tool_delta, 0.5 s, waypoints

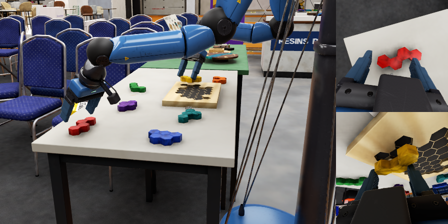R 77 312 1443, -34 85 -39, 75 0 -66, 62. L -269 317 966, -43 83 34, 63 0 78, 81. Base. Camera 379, 0 31 95, 100 1 0

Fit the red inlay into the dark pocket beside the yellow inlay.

R504499507500500500490 L489500512500500500500 B500500500
